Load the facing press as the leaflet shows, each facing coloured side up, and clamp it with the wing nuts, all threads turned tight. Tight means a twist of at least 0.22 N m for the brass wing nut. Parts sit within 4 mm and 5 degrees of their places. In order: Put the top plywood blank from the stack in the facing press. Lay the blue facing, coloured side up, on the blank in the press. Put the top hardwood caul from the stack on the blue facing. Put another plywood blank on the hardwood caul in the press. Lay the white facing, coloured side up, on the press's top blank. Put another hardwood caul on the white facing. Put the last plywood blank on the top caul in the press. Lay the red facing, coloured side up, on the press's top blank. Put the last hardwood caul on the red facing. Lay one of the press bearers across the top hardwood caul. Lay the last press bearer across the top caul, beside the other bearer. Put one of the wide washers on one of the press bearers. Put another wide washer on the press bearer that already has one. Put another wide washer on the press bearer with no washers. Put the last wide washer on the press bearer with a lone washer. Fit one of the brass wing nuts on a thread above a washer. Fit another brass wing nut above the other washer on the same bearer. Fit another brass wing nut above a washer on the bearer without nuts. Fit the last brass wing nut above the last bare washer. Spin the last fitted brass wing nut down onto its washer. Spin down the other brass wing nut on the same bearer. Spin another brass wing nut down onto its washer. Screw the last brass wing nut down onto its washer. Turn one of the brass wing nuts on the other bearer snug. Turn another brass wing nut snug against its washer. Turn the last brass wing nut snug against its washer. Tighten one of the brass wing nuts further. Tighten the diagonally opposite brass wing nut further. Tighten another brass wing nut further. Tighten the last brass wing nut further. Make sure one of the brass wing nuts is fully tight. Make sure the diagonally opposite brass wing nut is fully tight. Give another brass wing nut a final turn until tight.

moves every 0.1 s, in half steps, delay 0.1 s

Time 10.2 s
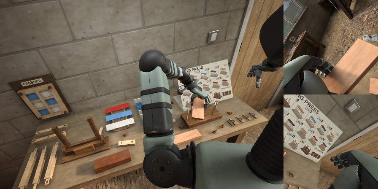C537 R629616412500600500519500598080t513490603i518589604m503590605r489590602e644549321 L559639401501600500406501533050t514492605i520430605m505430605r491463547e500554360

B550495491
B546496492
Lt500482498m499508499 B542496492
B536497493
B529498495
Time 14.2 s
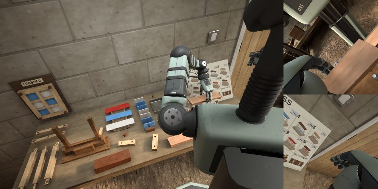C537 R645616441500600500523500597080t513490603i518589604m503590605r489590602e656549351 L576652426501600499472501596050t511492605i520430605m505429605r491463547e531569404

L500512498
L500512498
L497512497
L497512497
L498508499
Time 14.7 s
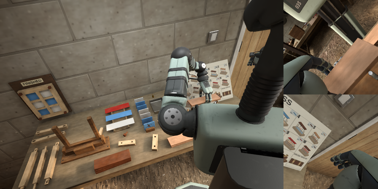C537 R645616441500600500523500597080t513490603i518589604m503590605r489590602e656549351 L576656426502600499471502596050t512492605i520430605m505429605r491463547e532571405

Lt503482498
hold
hold
hold
L497498497
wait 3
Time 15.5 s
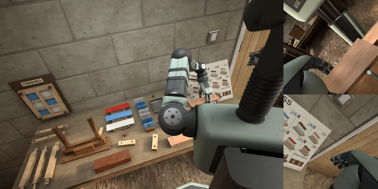C537 R645616441500600500523500597080t513490603i518589604m503590605r489590602e656549351 L576656426502600499471502596050t513492605i520429605m505429605r491463547e533572405

L497510497498502499500
L497526497
L497546497
L500560498500502500500
L500574498t500482498
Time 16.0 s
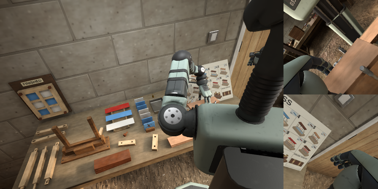C537 R645616441500600500523500597080t513490603i518589604m503590605r489590602e656549351 L576664425502600498472503596050t513492605i520429605m505429605r491463547e534575407

L500580498500500500500
L498576499
L498566499
L497548497
L497530497
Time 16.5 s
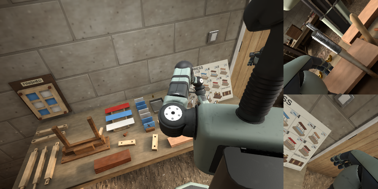C537 R645616441500600500523500597080t513490603i518589604m503590605r489590602e656549351 L576683425502600497473503596050t513492605i520430605m505429605r491463547e537590409

L498512499
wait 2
Lt500487499i500507500m500506499
Lt500495500i500502500m500502500
Lt500501500i500499500m500499500
L500494498
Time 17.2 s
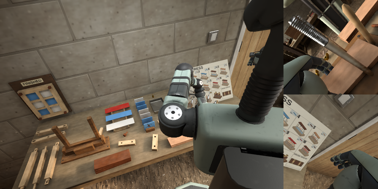C537 R645616441500600500523500597080t513490603i518589604m503590605r489590602e656549351 L575686425502600498473503596051t513493605i520429605m505429606r491463547e538593410

L498478499t500501500i500499500m500499500
L497458497i500499500m500499500
L497432497t500503500i500497500m500497500r500501501
L497410497t500505500i500495500m500495500r500501504
L497392497r500501504
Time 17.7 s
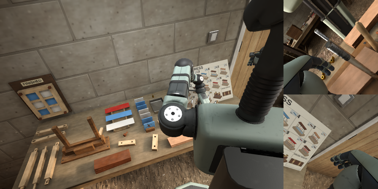C537 R645616441500600500523500597080t513490603i518589604m503590605r489590602e656549351 L576675425502600498473503596056t513495605i520426605m505426606r491464548e537586409

L493386496r500501505
L479396499500494500500r500501504
L459416502500488500500r500501504
L430440507500476500500
L403460509500464500500
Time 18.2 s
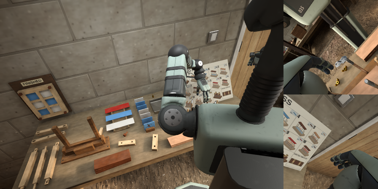C537 R645616441500600500523500597080t513490603i518589604m503590605r489590602e656549351 L570649426502600498467502594063t513499605i520423605m505423606r491466555e529568404

L391480510500452500500e413456482
L389494510500446500500e411466482
L394506511500442500500
L398512512500440500500
L402516511500436500500
